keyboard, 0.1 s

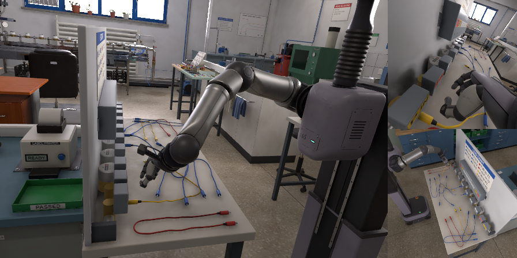R -107 397 663, -49 87 -7, -16 -1 99, 12, tips 14 22 90, 14 57 92, 6 37 62, -8 34 55. Base. Camera 1352, 3 32 95, 99 -10 0

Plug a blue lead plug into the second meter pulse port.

> w1 B 0 -24 0.0
